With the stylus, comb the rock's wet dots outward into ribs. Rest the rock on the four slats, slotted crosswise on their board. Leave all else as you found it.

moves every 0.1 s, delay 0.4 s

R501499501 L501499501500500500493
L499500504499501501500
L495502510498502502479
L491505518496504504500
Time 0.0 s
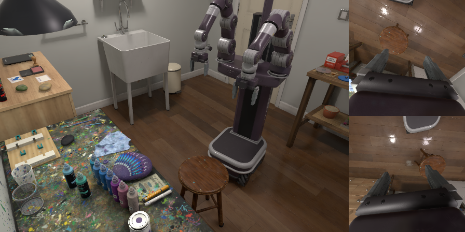C534 R539654607500600499578500437094e575551644 L590654518499600500578501437094e631564564

L486507526494506507481
L483510533493507508500
L481510537493508508484
L481510536492508508500
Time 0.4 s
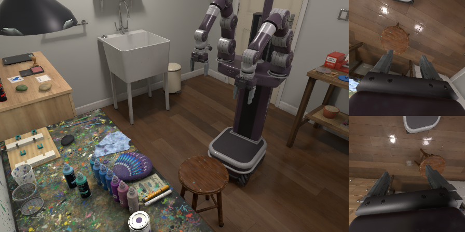C534 R539654607500600500578500437094e576551645 L588655521497600498577501436071e631563565

L482510533492507508494
L486508528494506507500
L490505520496505505500
L494502512498503503500
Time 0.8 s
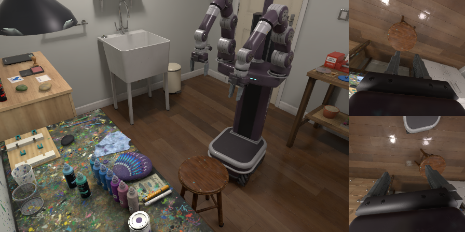C534 R539654607500600500578500437094e576551645 L581659533487599489570501429036e631560574

hold
hold
hold
hold
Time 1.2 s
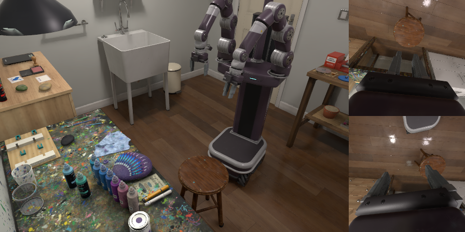C534 R539654607500600500578500437094e575551644 L574662544477595481564500423030e630558580

L501499501
L502499501
hold
hold
hold
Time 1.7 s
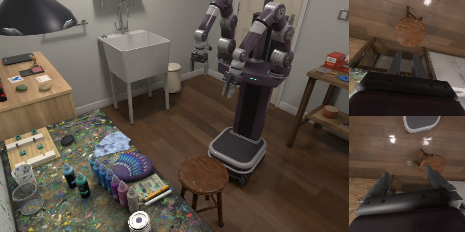C534 R539654607500600499578500437094e575551644 L574663545476595481563500422030e629558581

B502498500
B506493499
B512485499
B518478498
B523471497
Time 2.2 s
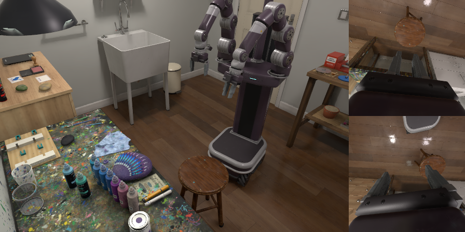C534 R539654607500600499578500437094e575551644 L574663546476595481563500422030e630558581

B528465497
B533459496
B537454496
B540450495
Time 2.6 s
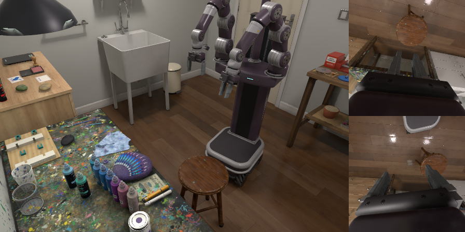C534 R533654607499600499577500437094e568551645 L567662546475595481563501422030e622558581

L500499501 B543447495
B543446495
B544445495
B544446495
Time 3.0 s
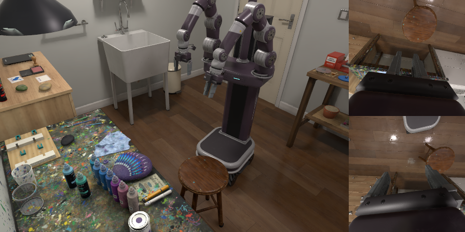C534 R510654608499600499577500436094e546551646 L544663547475595481562500421030e600558581

B542448495
B540450495
B538454496
B534458496
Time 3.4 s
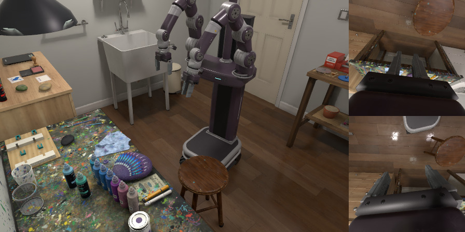C534 R479654610500600499576500435094e517551647 L512663548475595482561500421030e569558582

B530463497
B525469497
B520476498
B514483498
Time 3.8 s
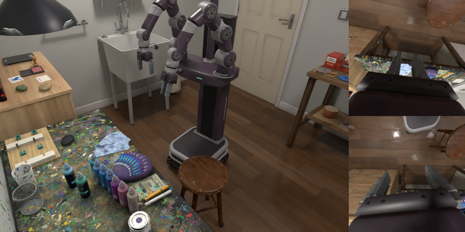C534 R451654613500600499575500433094e489551649 L483662550475595482560500420030e541558583

B507490499
B504496500
B509497502
B519495504
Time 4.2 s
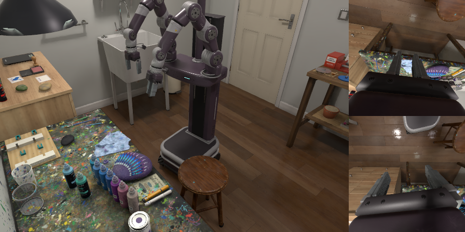C534 R434654614500600499574500433094e472551650 L466663552475595482559500419030e523558584

B530491506
B540488508
B548485510
B556483512
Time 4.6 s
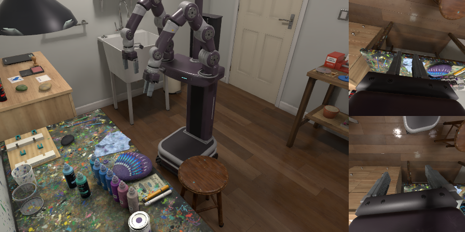C534 R430653614499600499574500433094e467551650 L462662552475595482559500419030e518558583

B560482512
B563482513
B565481513
B564481513
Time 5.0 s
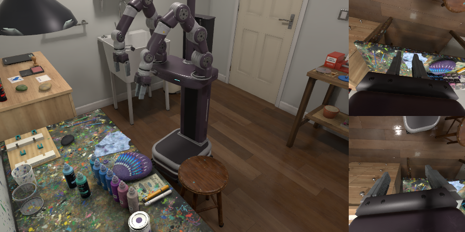C534 R416654603499600499576500435094e453551639 L449662541475595481561500421030e505558574

B561482513
B555483512
B548485510
B540488508
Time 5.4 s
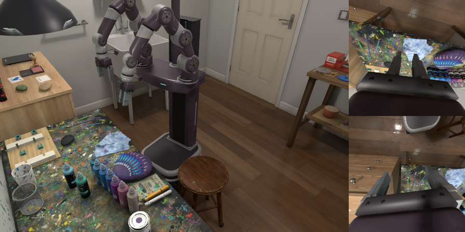C534 R396654586500600499578500437094e429551622 L432662525476595481563500423030e484558559

B531490506
B521493504
R502499501 B510497502
hold
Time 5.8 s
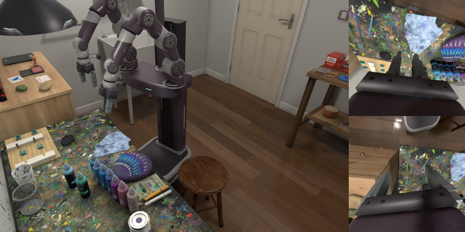C534 R376654567500600500580500440094e409551605 L413663508477595480566500425030e466558544

hold
hold
hold
hold
